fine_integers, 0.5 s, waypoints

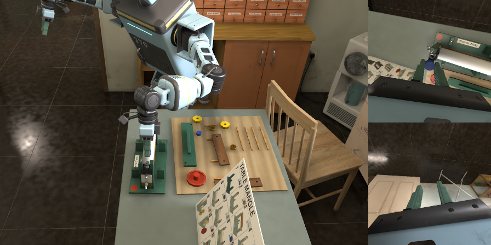R 446 -383 304, 30 -15 -94, 42 91 -1, 37. L 601 517 206, 19 17 -97, -71 -65 -25, 23. Base. Camera 1205 1200 1128, -58 -49 -65, -67 74 4
44626,-38271,30358,6060,27379,-1191,3681,60071,51665,20585,-26584,11716,-1603,2277,0,0,0

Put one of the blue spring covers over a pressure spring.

44611,-38249,30365,6059,27379,-1186,3681,60729,51171,18008,-26550,11728,-1642,27,-13,13,-1
